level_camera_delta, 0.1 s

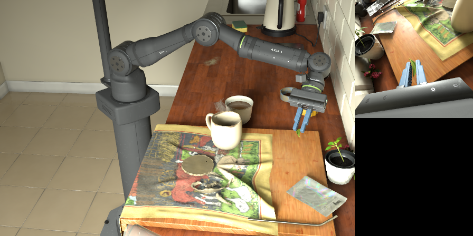R 342 787 1198, -39 64 -66, -86 -1 51, 13. Camera 849, -3 52 85, 100 6 0

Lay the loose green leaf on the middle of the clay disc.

R497486499500500500498
